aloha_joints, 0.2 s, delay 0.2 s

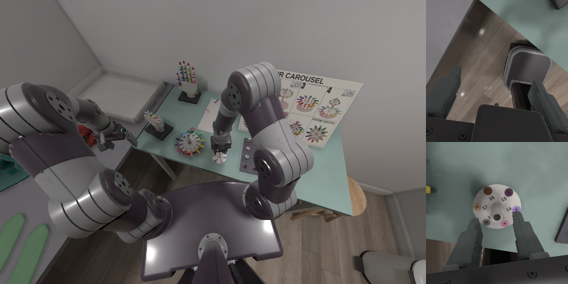R joints -19 18 29 118 0 15 -157, 338 -93 70, 0 0 -100, -7 -100 0, 42. L joints 27 6 31 99 0 43 -27, 379 352 183, 1 0 -100, 0 -100 0, 94. Torso joints 787. Base. Camera 9 -8 751, 50 -7 -86, -14 -99 0
[0.475, 0.113, 0.535, 1.727, 0.002, 0.757, -0.477, 1.00, -0.332, 0.321, 0.508, 2.055, 0.000, 0.259, -2.741, 0.45, 0.787, 0.000, 0.000, 0.000]

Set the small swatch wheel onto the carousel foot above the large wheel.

[0.474, 0.104, 0.522, 1.725, 0.002, 0.782, -0.476, 1.00, -0.334, 0.312, 0.513, 2.052, -0.002, 0.264, -2.737, 0.45, 0.779, 0.000, 0.000, 0.000]
